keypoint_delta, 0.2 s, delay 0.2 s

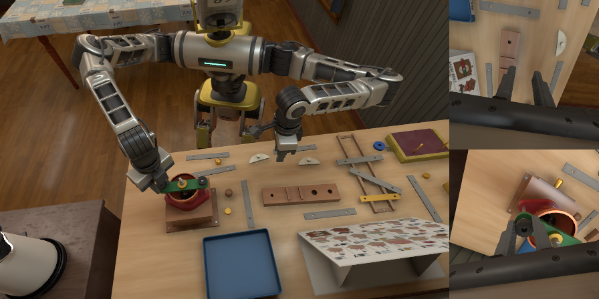R -213 626 316, 0 100 0, 65 0 76, 27. L 138 606 406, 0 100 0, -1 0 100, 29. Base. Camera 827, -4 82 57, 100 4 0

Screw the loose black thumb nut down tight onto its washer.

R500498500490500489510500511 L500500500 B500500500
